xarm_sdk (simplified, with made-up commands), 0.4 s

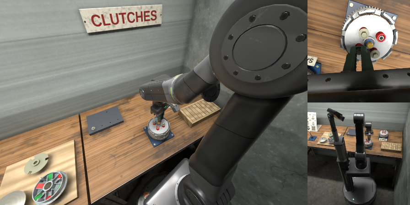R 162 337 967, 1 -1 -100, -99 -16 -1, 9. Base. Head 50 45. Camera -117 63 1476, 45 54 -71, 77 -64 0
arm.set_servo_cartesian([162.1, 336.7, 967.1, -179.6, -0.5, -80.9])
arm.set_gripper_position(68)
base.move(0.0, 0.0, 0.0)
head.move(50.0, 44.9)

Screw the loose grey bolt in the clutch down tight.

arm.set_servo_cartesian([159.5, 339.5, 966.7, -180.1, -0.1, -83.4])
arm.set_gripper_position(184)
base.move(-0.2, 0.3, 0.0)
